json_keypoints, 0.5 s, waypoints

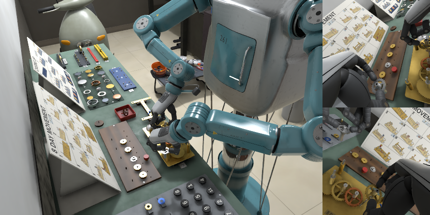R 376 -23 87, 0 16 -99, 100 1 0, 17, tips 17 24 107, 17 68 108, 6 45 63. L 448 118 120, -11 -12 -99, -73 68 0, 14, tips 17 -26 107, 18 -65 108, 6 -45 63. Base. Camera 692 640 717, -34 -73 -59, -89 45 -4
{"right": {"points": [375.4, -42.8, 205.2, 357.1, -23.5, 86.7, 394.6, -23.3, 86.9], "thumb": [17.1, 23.6, 107.2], "index": [17.5, 67.6, 108.0], "middle": [6.4, 44.5, 62.9]}, "left": {"points": [461.1, 131.9, 238.8, 435.6, 129.5, 120.3, 460.3, 106.7, 120.2], "thumb": [17.3, -26.5, 107.0], "index": [17.6, -65.3, 108.3], "middle": [6.2, -44.8, 63.1]}, "base": [0.0, 0.0, 0.000]}

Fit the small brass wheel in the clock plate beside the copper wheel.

{"right": {"points": [372.4, -42.7, 204.6, 361.5, -23.5, 86.1, 383.8, -23.4, 86.1], "thumb": [16.9, 26.9, 105.6], "index": [17.9, 62.7, 106.3], "middle": [6.5, 44.6, 62.8]}, "left": {"points": [461.6, 132.0, 238.4, 441.0, 124.9, 120.0, 455.7, 111.3, 119.9], "thumb": [17.1, -29.0, 105.2], "index": [18.7, -59.3, 105.5], "middle": [6.2, -44.9, 63.1]}}
